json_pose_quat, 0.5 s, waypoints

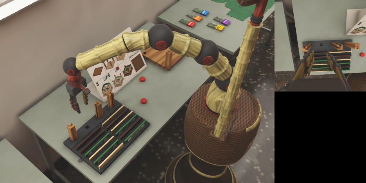R 647 408 1064, 0 -2 -100, -17 -99 2, 50. Base. Camera -118 1140 2306, 34 -57 -75, -86 -50 0
{"arm": {"position": [0.647, 0.408, 1.064], "rotation": [0.008, 0.996, -0.085, -0.001], "gripper": 0.050}, "base": [0.000, 0.000, 0.000]}

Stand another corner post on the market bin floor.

{"arm": {"position": [0.667, 0.489, 1.028], "rotation": [0.009, 0.997, -0.081, -0.002]}}
